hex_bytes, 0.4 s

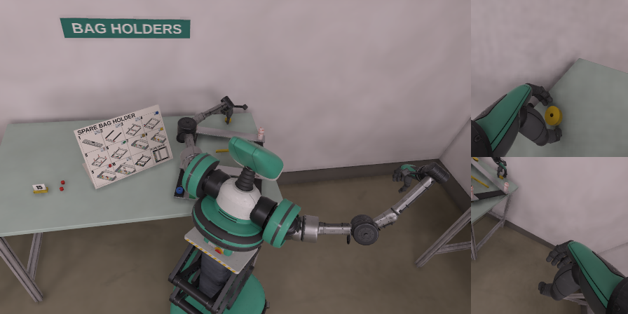R 801 1045 930, 0 100 1, -2 -1 100, 45, tips 15 17 124, 21 76 125, 4 76 125, -13 77 122, -28 79 109. L 112 1383 1665, 0 100 0, -5 0 -100, 57, tips 15 -11 124, 23 -83 125, 6 -83 125, -10 -40 66, -21 -39 59. Base. Camera 1401, 8 72 69, 99 -11 0

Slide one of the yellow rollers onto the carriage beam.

8008008008008008008948008008008008008008008008008008008008008008007FB80A81980080080066A800800800800800800800800800800800800800800800800800800
